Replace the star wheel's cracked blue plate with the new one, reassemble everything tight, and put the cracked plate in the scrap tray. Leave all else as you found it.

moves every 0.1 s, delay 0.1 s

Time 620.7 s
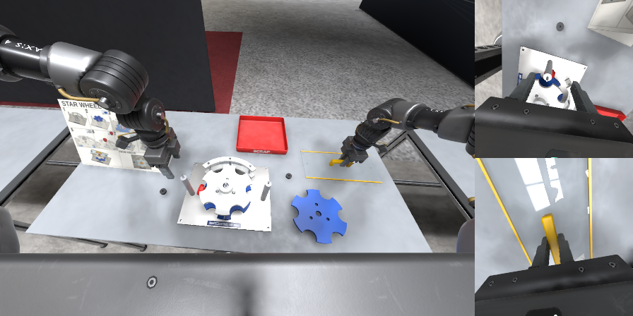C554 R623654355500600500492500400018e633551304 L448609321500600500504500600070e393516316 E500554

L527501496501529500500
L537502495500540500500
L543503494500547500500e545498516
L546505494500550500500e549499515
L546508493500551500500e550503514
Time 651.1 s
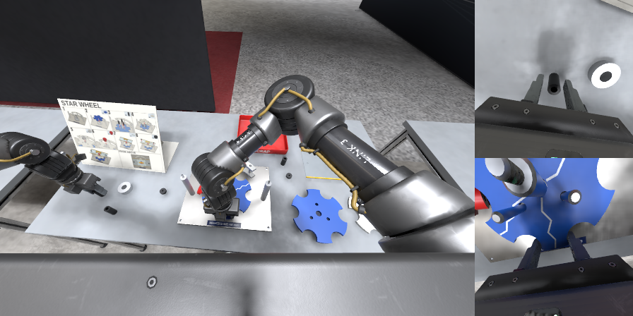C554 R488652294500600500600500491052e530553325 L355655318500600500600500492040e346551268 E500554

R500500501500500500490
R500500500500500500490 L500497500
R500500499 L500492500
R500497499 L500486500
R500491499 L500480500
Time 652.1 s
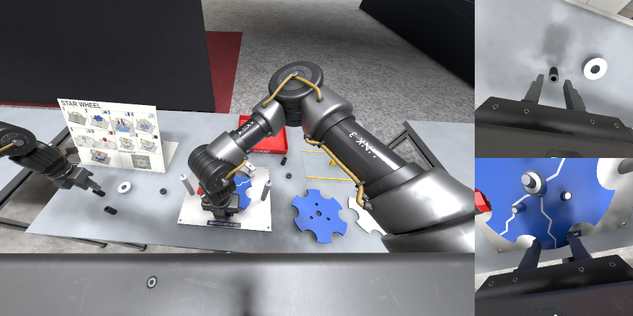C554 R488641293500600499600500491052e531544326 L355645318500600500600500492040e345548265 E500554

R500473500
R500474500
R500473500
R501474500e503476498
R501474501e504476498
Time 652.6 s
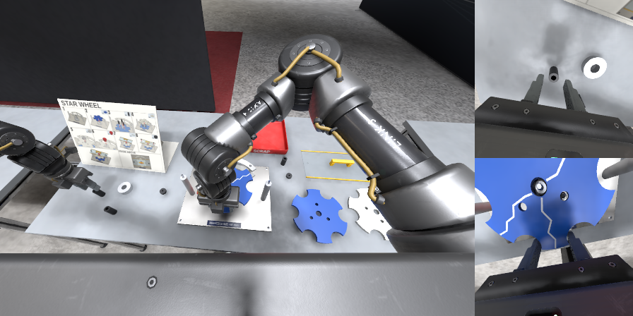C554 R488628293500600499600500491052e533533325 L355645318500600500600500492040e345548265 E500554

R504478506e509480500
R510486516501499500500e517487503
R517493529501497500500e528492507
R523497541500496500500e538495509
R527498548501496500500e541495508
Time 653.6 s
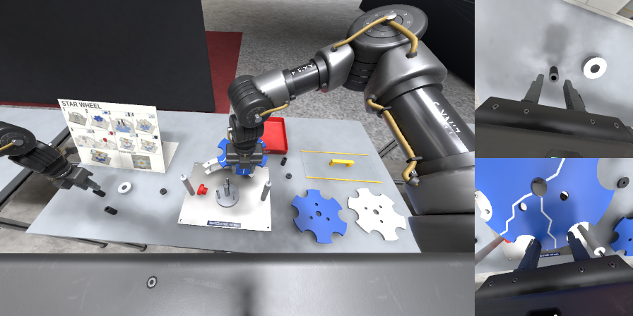C554 R508622329500600499600500503052e564528330 L355645318500600500600500492040e345548265 E500554

R529504550502496500500
R529505549502496499500e516499499
R528506549501496499500e510502500
R527507549501496500500e506506501
R528511549502496500500e505507501
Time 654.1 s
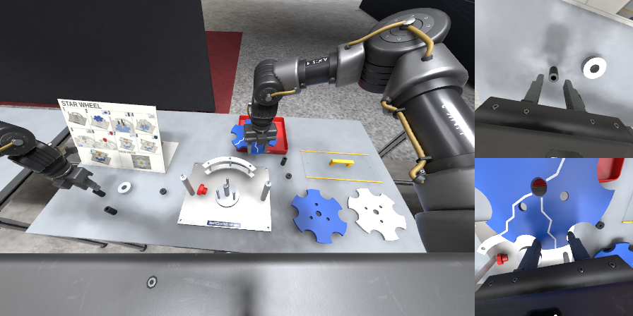C554 R523626355500600499599500511052e572530330 L355645318500600500600500492040e345548265 E500554

R528514548502496500500
R527518546502496500500
R523523542501496500500
R519527535
R513528525502498500500
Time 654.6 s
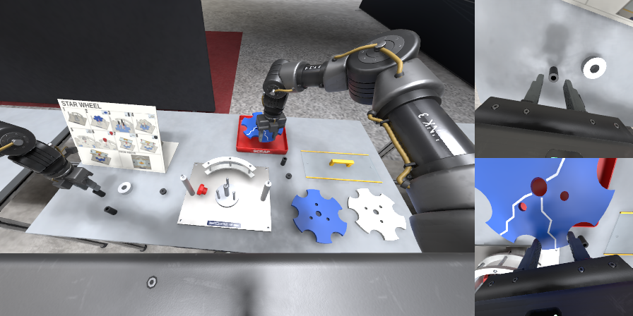C554 R536636377500600499598501517052e568539332 L355645318500600500600500492040e345548265 E500554

R508524515e493526502
R503518507e496520501 Le499500499
R501513502501500500500
R500509499
hold
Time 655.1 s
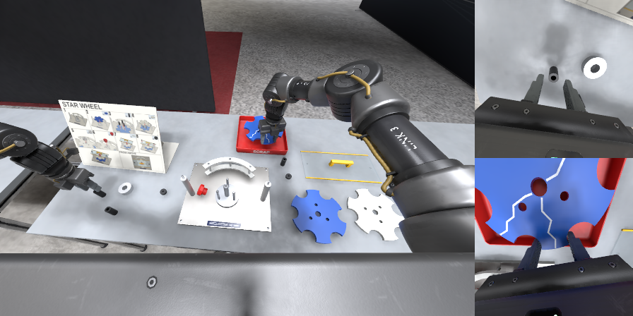C554 R538646381500600500598500518052e565548332 L355646318500600500600500492040e345549265 E500554

R499500500
hold
hold
hold
R499504500 L500505499
R499509500 L500511499
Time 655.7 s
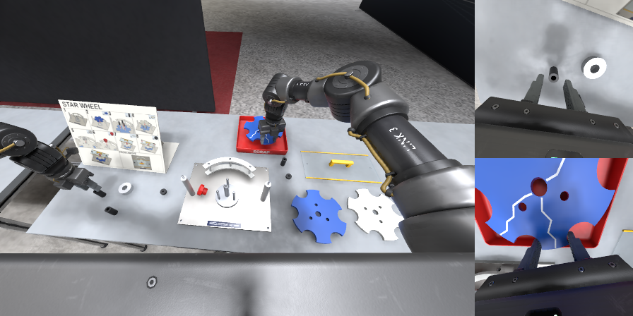C554 R538646381500600500598500518052e565549332 L355646318500600500600500492040e345549265 E500554

R500516499 L500517499
R500520500 L500520500
R500522500e497522499 L500518499
R500521501 L500513499
R501516500 L500507500
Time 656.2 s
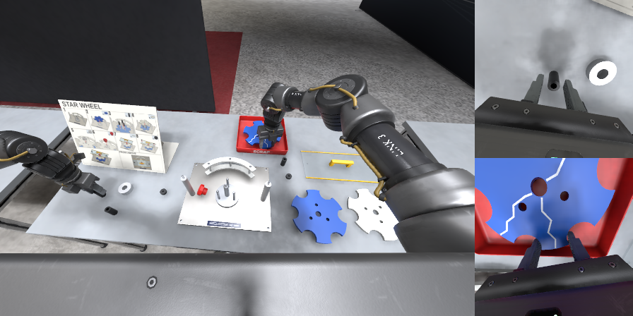C554 R538656381500600499598500518052e563558331 L355654317500600500600500492040e346552267 E500554

R500510500 L500503500
R500506500
R500503500
hold
R500500500
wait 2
R500501500500500500518 L500500500500500500508
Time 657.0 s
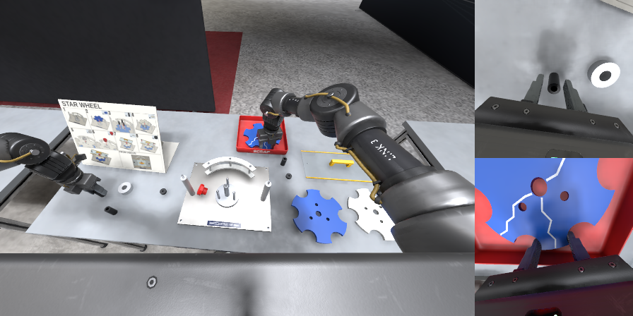C554 R538659381500600500598500518052e561560331 L355655318500600500600500492040e346552268 E500554

hold
hold
hold
L501500500
hold
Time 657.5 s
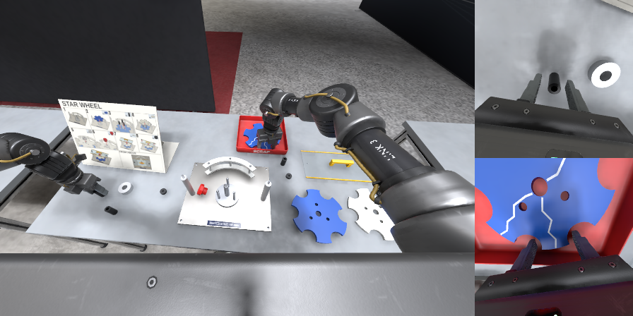C554 R538659381500600500598500518070e561561331 L355655318500600500600500492048e346552268 E500554

R501498500 L501496500
R501492500 L500490500
R500482500 L500481500
R500472500 L500472499
R501469498500501500500 L504463501500501500500
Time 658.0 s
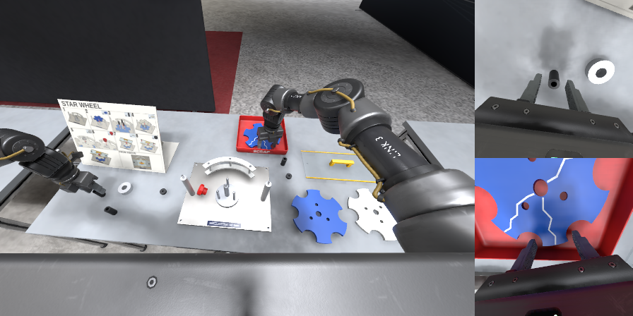C554 R538653381500600500598500519070e564556332 L355649318500600500600500492048e345550265 E500554

R502471495500505500500 L509455502500504500500
R506480484500514500500 L520453505500508500500
R511489470500527500500 L531456508500512500500
R515495458500538501500 L540463509499516500500e507478518
R517498450499546501500 L547469509499519500500e511472526
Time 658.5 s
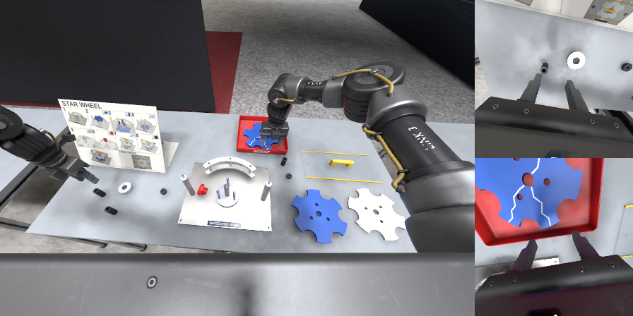C554 R542644370500600501599500484070e581549331 L366627321500600501597500476048e346543266 E500554

R518500447499549500500 L548475508500520501500e512473526
R517501445499550500500e542502488 L548481506500520500500e515478528
R516501445499550500500e537499487 L547485505499519500500e517478530
R517500445499550500500e533497487 L547488504499519499500e519478530
R518502444499550500500e529497488 L548490503500520499500e520481529
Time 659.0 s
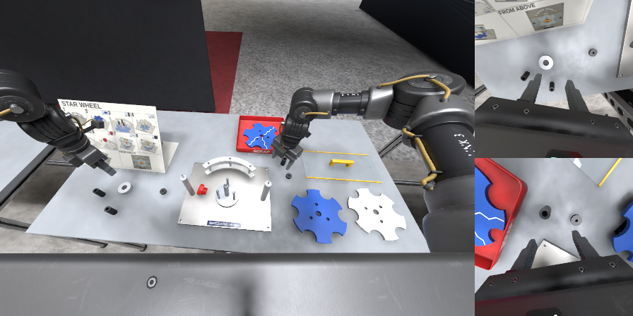C554 R550644343500600501552501414070e603550325 L390617324499600500583500445048e353530281 E500554

R519502445499550500500e526499488 L549491501500520500500
R517503446499549500500e523501489 L548492500501519500500
R516503448499547500500 L547494499501519500500
R514503453499542500500e514499493 L546495498502519500500
R512504462499534500500e510500495 L546496497502519501500
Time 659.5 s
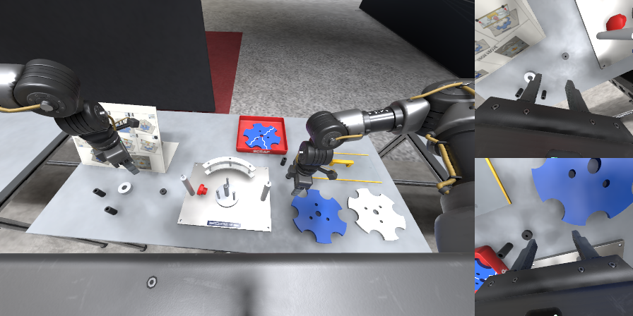C554 R558645317500600501472501404070e613550319 L414614324499600502560502420048e365523296 E500554

R509503472499526500500e508500497 L546496496503520501500
R506504480499518500500e505504498 L545497495503520502500
R504503488499511500500 L545497494504519502500
R502503493499506500500 L544498493504519502500
L542499492504519503500
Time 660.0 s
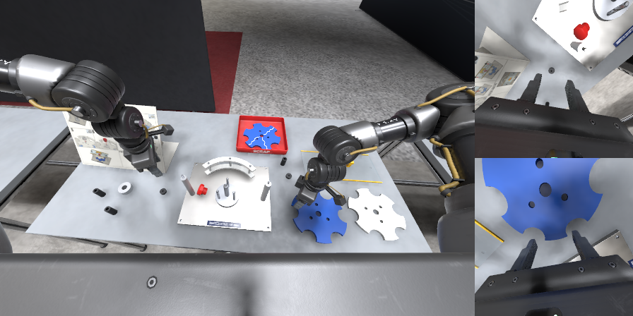C554 R562646308500600500444500417070e615551318 L437612321497600509529510405048e385518311 E500554

R500501499 L542500491504519503500e554488525
L542501490504519504500e562480521
L542502489504519504500e565483518
L540507488504519504500e564496517
L538515487503518504500e564507516
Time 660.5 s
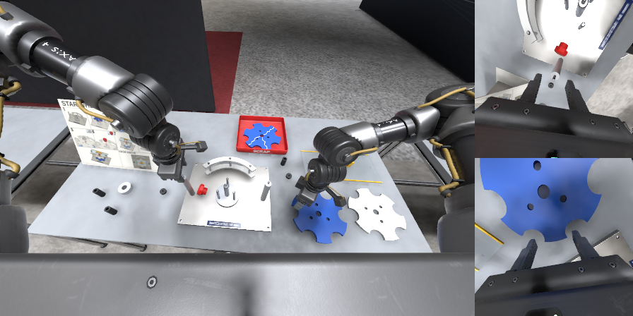C554 R562647308500600500444500417070e615552318 L458613316494598518495517402048e415512323 E500554

L531522489503515504500
L522526493503511503500
L512525496503507502500
L505520498502503501500e523515504
L501513499502501501500e518505501
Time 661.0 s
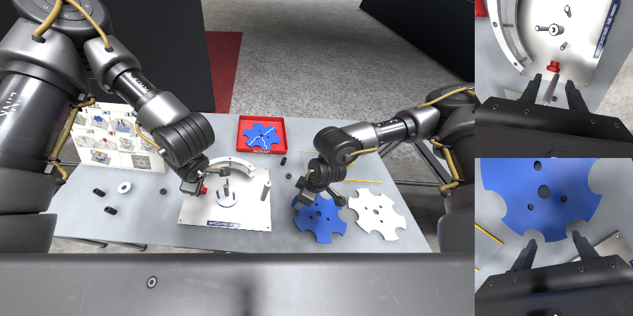C554 R562646308500600500444500417070e615552318 L469625313492597523477521405048e438521328 E500554

L500507500e514499498
L500504500501500500500e508498499
hold
L500500500
hold
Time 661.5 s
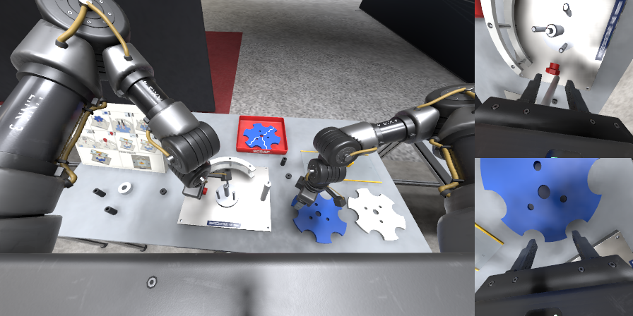C554 R562647308500600500444500417070e615552318 L469627313492596525476523405048e442521328 E500554

hold
hold
L498505500502501502511
L496511501504502504500
L495517502505503505500
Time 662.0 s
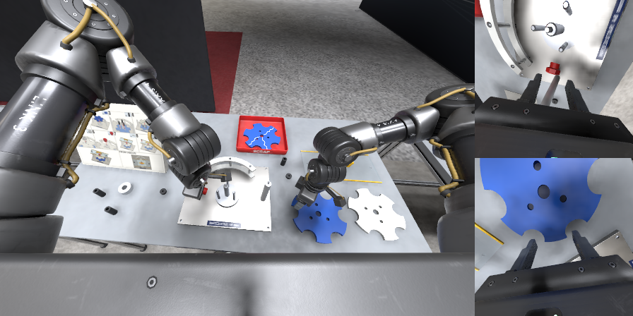C554 R562647308500600500444500417070e615552318 L468629313490596528475524406059e445523328 E500554

L494520503507504506500
L494519502506504506500
L495515502505503505500
L496512503
L497513504
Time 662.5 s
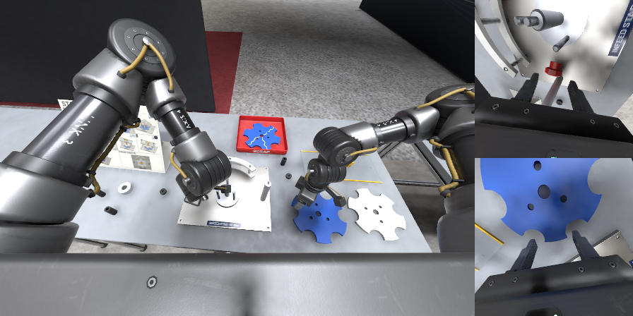C554 R562647308500600500444500417070e615552318 L465638314484592536467530410059e456533328 E500554

L496517507501500500500
L496521509
L496520508
L497515506
L498508503
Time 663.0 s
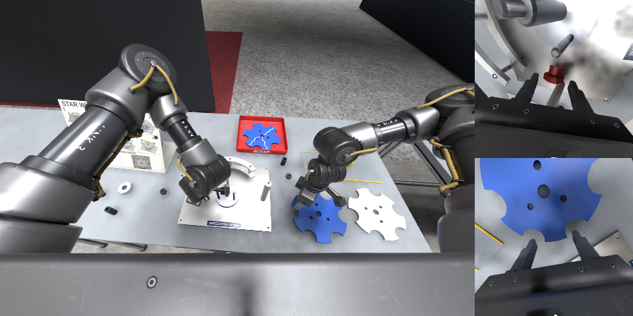C554 R562647308500600500444500417070e615552318 L464647318483591537467530410059e452542330 E500554

hold
hold
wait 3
L500501500
L500502501
L500504501
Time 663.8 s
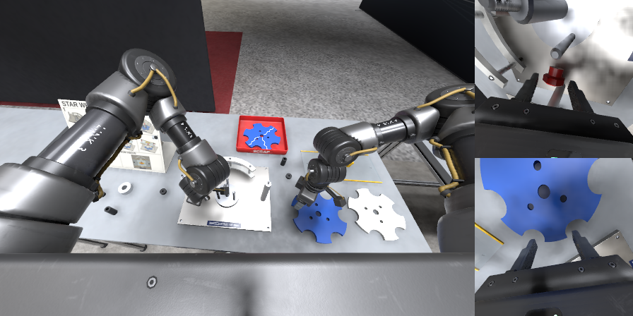C554 R562647308500600500444500417070e615552318 L464648318484591537467530411059e451543330 E500554

L499505502
L499506502
L498506502
L498505502
L499505502
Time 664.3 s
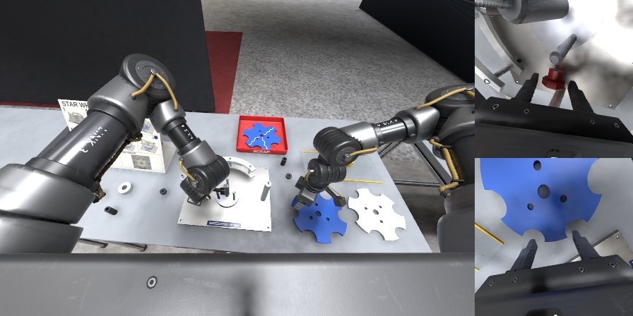C554 R562647308500600500444500417070e615552318 L463651319484591537467530410059e450546331 E500554

L499505502
L499505502
L499504502
L500503501
hold
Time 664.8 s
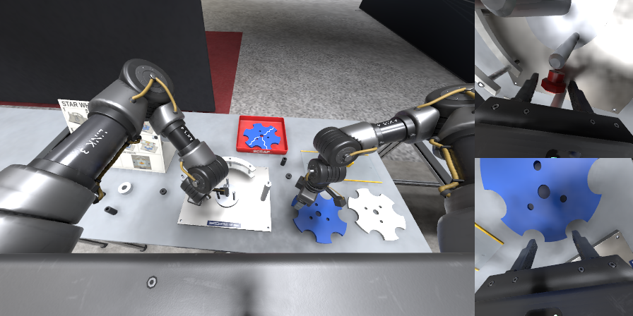C554 R562647308500600500444500417070e615552318 L463653320484591537467530410059e449548331 E500554

hold
hold
L500499500500500500460
L500499500500500500460
L500500500500500500460
L500500500500500500460
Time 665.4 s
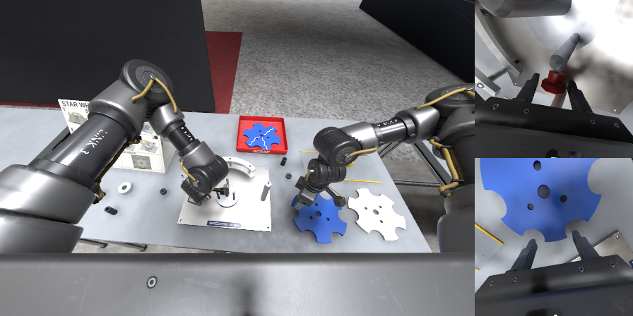C554 R562647308500600500444500417070e615552318 L463653321484591537467530411047e449548331 E500554

L500500500500500500490
L500500500500500500490
L500498499500500500490
L501493497
L502489495e508487499
L502486494
L503484493
